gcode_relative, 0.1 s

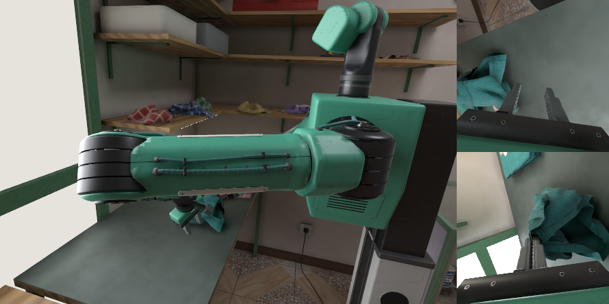R 476 -184 939, 82 -1 -57, -57 0 -82, 3. L 487 9 887, -2 -45 -89, 38 82 -42, 44. Base. Camera 178 726 1387, 25 -93 -28, -96 -28 5

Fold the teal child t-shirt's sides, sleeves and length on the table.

T1 G91 G1 X10.1 Y-0.2 Z9.0 A0.2 B0.9 C0.1 S0.2
